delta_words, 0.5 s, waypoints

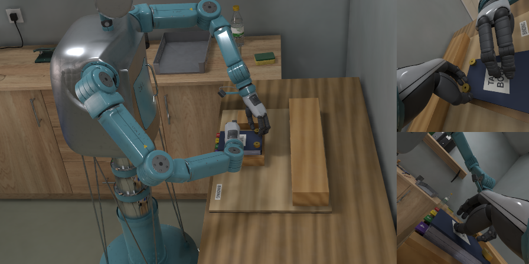R 5 1197 1639, 8 70 71, 7 -71 70, 20, tips 15 30 124, 24 64 126, 6 65 125. L 96 1204 1675, 0 100 0, -61 0 79, 31, tips 15 -24 124, 24 -70 126, 7 -70 125. Base. Camera 2138, -6 58 81, 99 10 0

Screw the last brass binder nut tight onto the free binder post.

R down 8 near 2 tipnear 1 open 23t498476502i500500500m500500500 L right 2 down 1 near 1 tipaway 0 close 10t500495500i500506500m500504500 B500500500
